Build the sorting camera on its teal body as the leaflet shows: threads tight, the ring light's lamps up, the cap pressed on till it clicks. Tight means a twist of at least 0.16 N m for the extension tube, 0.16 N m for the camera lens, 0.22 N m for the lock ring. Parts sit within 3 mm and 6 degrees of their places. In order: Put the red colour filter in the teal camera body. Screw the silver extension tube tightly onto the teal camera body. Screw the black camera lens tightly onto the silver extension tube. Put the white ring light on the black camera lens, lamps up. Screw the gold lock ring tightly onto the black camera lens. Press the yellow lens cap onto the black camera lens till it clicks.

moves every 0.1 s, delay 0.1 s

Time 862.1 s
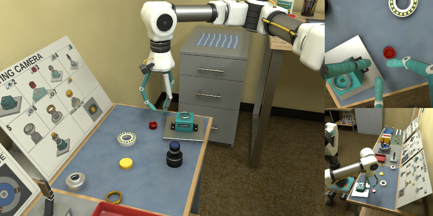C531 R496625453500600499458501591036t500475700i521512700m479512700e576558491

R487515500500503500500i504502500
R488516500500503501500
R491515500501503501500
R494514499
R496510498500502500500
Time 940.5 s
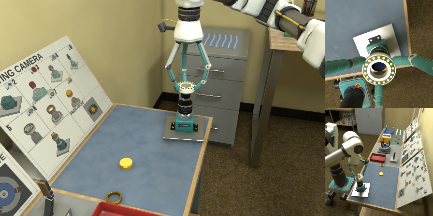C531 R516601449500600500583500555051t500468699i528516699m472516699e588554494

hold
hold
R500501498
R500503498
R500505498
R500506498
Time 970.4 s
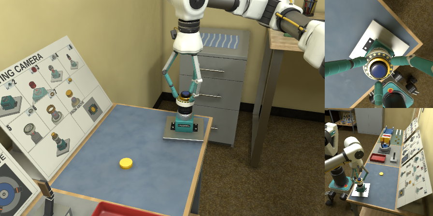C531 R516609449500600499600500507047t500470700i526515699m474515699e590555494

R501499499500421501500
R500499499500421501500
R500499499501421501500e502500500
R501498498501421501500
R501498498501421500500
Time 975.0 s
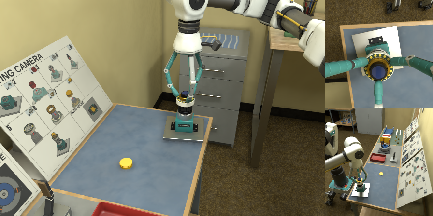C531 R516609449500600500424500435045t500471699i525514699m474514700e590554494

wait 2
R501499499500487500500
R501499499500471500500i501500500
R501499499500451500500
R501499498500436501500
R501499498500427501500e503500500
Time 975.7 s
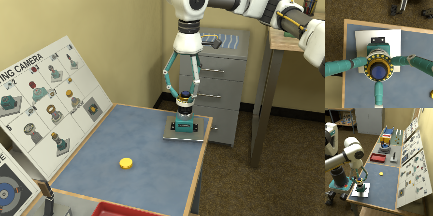C531 R516609449500600500443500418047t500470699i526515699m474515700e590554494

R500499498500423501500
R500499499501422500500
R501499499501421500500
R501499499501421500500
R501498499500421501500e503501500
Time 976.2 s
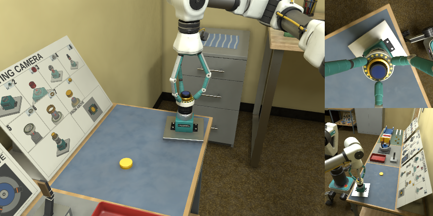C531 R516610449500600500542500409048t500470699i526515699m474515700e590555494

R501498498500421501500
R501499499500421500500
R501499498500421500500
R500499499501421500500
R500499499500421501500e503499500
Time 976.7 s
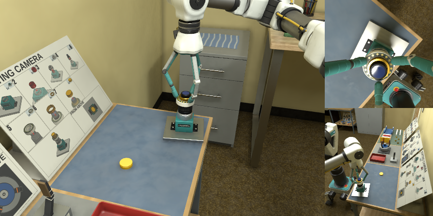C531 R516609449500600499600500496048t500470699i526515699m474515700e590555494

R501498499500421501500
R501499499500421501500
R501499498500421501500
R500499498500421500500
R500498499501421500500
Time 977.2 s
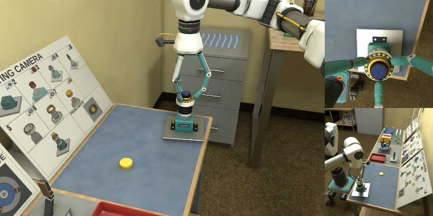C531 R516610449500600499549501587048t500470699i526515699m474515700e590555494

R501499499501421500500e501500500
R501499499500422501500t500502500i498499500m503499500
R501498499500432501500t500504500i496498500m505498500
R501498498500445500500t500504500
R501499498500465500500t500504500i496498500m504497500
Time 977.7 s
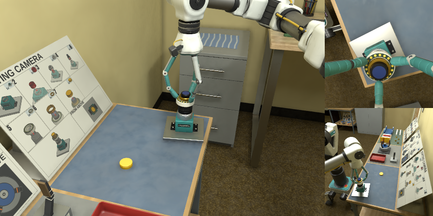C531 R516610449499600499447500585043t500472699i525514699m476514700e590556494

R500499498500481500500t500504500i497498500m504497500
Rt500504500i497498500m501500499
R501499499500500500500t500501500i500499500m503500499
R501499499500513500500t500507498i491494497m512495496
R501499499500528500500t500514496i482489494m521490494
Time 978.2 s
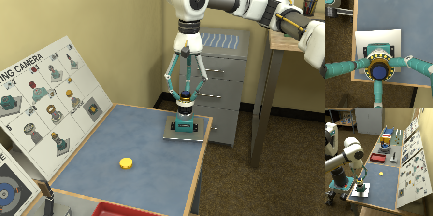C531 R516610448500600499423500564037t500476700i522513699m477512699e590556494

R500499499500547500500t500513496i482490494m519490494
R500499498500561500500i481493494e502499500
R500499498500571500500m516489494
R500499499500575500500
R501499499500576500500
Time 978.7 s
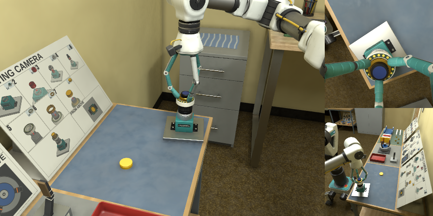C531 R516610448500600499475500597034t500478699i522511699m480512699e590556494

R501499499500577499500e504498501
R501499499500577499500
R501499499500577500500i481494495m516489495
R501499499500577500500
R501499499500577500500
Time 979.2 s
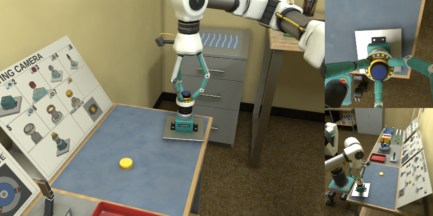C531 R516610449500600500572500569034t500477699i521512699m480511699e590555494

R501498499500577500500t500513496i480493494m517489494e502498500
R501498498500577500500t500515495i478491493m520487493
R502498498500577500500t500517495i476490492m523486492
R502499498499577500500t500515496i479491493m520488493
R502498498499576500500t500517495i476490492m523487492
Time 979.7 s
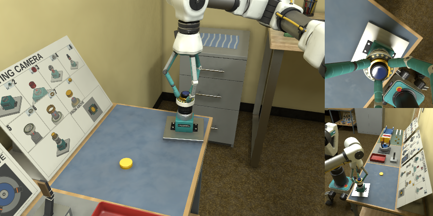C531 R516610449499600500595501470034t500477699i520512699m479511699e590555494

R501498498499576500500t500518494i475489491m524486491e503498500
R501498498500577499500
R501498498500575499500
R501498498500567499500
R501498498500556500500
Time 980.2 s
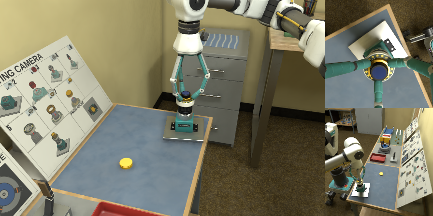C531 R516610449500600500521500402033t500477698i520512699m479511699e590555494

R501498497500543500500
R501498497500533500500
R501498498500525500500
R501498498500518500500i474492491m522483491
R501498498500511500500
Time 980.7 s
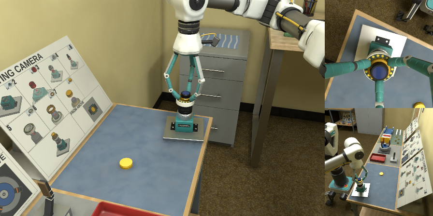C531 R516610449500600500460500408033t500478698i521510699m480513699e590555494

hold
Rt500517495i473494491m521481491
hold
hold
R501498497500507500500i472495491m521480491e505497501
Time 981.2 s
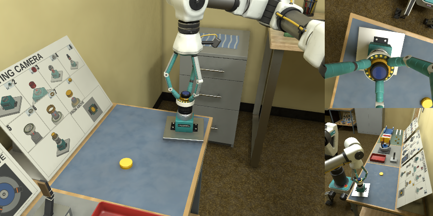C531 R516610449500600500452500412033t500478698i521510699m480513699e590555494

R501498497500513500500
R501498498500513500500
hold
Ri472495491m521479491
hold
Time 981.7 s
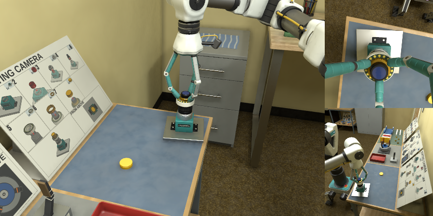C531 R516610449500600500442500418033t500478698i520511699m480512699e590554494

hold
R501498498500507500500
R501498498500513500500i473496491m520478490
R501498498500513500500
hold
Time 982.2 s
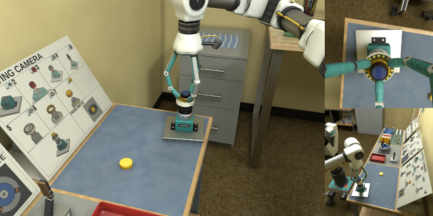C531 R516610449500600499438499422033t500478698i520511699m480512699e590554494

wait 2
Rm519477490
hold
Rt500509498i486498496m510488496
Rt500501500i500499500m501500500
Rt500499500i501500500m499501500
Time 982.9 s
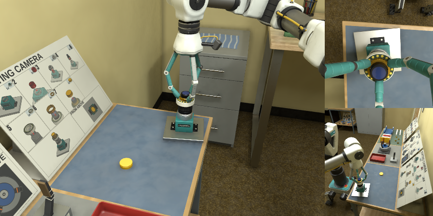C531 R516610449500600499432499426033t500477698i520512699m480513699e590554494

Rt500499500i501501500m499500500
Rt500498500i501502500m498500500
Rt500498500i502502500m498500500
Rt500493500i506503500m494502500
hold
R500499499
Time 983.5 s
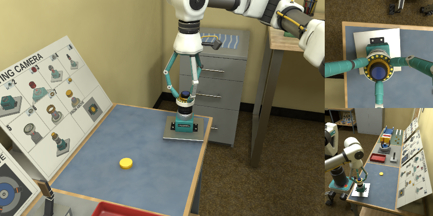C531 R516610449500600499432499427046t500471699i525515699m474515700e590554494

Rt500499501i502501501
hold
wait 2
R501498498500491500500t500501500i499499500m501499500
R501498498500480500500t500505499i494496499m506496499
R501498498500465501500t500501500i498499500m502499500
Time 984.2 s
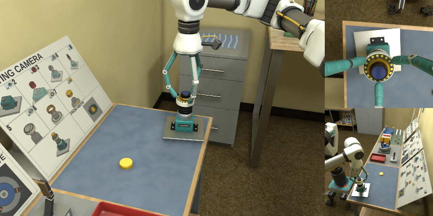C531 R516610449500600499435499424050t500469700i528516700m472516700e590554494

R501498499500455501500t500502500i498499500m502499500
R501498499501454501500t500504500i496498500m504498500
R501499499501461500500t500505500
R500499499501474500500t500505500m504498500
Rt500505500i496498500m500501500
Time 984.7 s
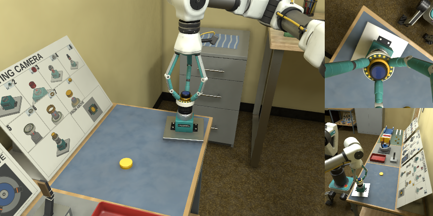C531 R516610449500600500485500401037t500475699i521512699m478512699e590555494

Rt500501500i500499500m501500500
R501499498500501500500t500507498i491494497m510495497
R501499498500511500500t500513496i484489494m518490494
R501499498500521500500t500515495i482488493m520489493
R501498498500526500500t500513496i484490494m517490494e505498501
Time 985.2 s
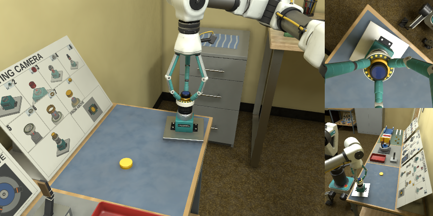C531 R516610449500600500487500401034t500477699i520512699m479512699e590555494

R501498498500525500500i483491494
R501498498500521500500t500514496i479492493m516486494
R502499498500517500500t500517495i475493492m517483493
R501499498500512500500t500519494i472493491m518480492
R502499498500509500500i471495491m516479492
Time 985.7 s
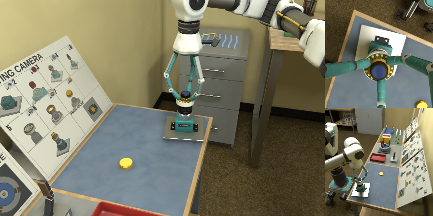C531 R516610449499600500458500409033t500477699i522507699m483515699e590554494

Ri470496491m515477492
Rm515476492
Ri469497490
Ri469498490m514475491
hold
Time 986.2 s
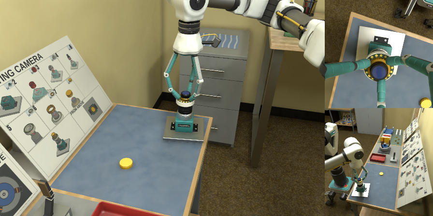C531 R516610449499600500453500411033t500477699i522508699m483515699e590554494

Ri469499490m514474491
Rt500509497i485497496m509489496
Rt500501500i501499500m501500500
R501499498500502500500t500499500i501500500m500501500
Rt500499500i501501500m499501500
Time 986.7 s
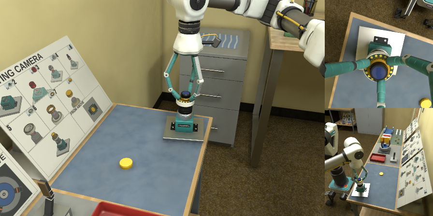C531 R516610449499600500453500412035t500476699i523508699m482516699e590554494

Rt500498500i501502500m498500500
Rt500498500i502502500m498500500
Rt500493500i505505500m493501500
R500498499i504505500m493501500
Rt500496500i503505500m494500500
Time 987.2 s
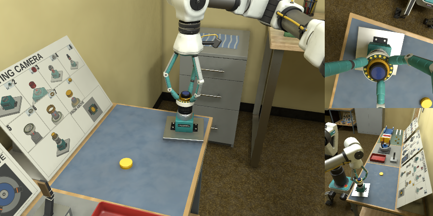C531 R516610448500600500452500412046t500470699i526512699m476517699e590554494

hold
hold
hold
R501491499t500497500i503503500m497501500
R500483498
R496473494
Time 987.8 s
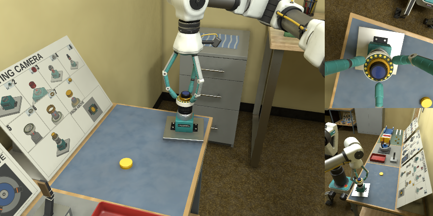C531 R516609449500600500452500412055t500466699i529517699m471517699e590554494

R490469488
R478474477
R465483465e453487488
R452493453e438487481
R442501444e429490474
